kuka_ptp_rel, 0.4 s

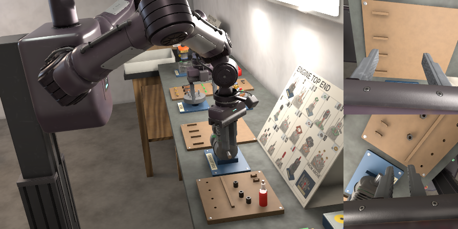R joints 121 27 -127 107 -62 20 35, 465 -128 124, 0 0 -100, -76 -65 0, 21. L joints 125 49 -131 112 -70 15 58, 454 254 128, 0 0 -100, 100 1 0, 69. Torso joints 752. Base. Camera 278 -1108 630, 3 93 -38, 99 -8 -11

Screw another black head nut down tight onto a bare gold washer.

R: PTP_REL {A1 -8.13, A2 5.76, A3 -0.53, A4 -2.03, A5 0.17, A6 -7.36, A7 -46.49}
L: PTP_REL {A1 -0.19, A2 0.01, A3 -0.07, A4 0.01, A5 0.18, A6 -0.20, A7 0.03}
SET_torso({t1 1.7})
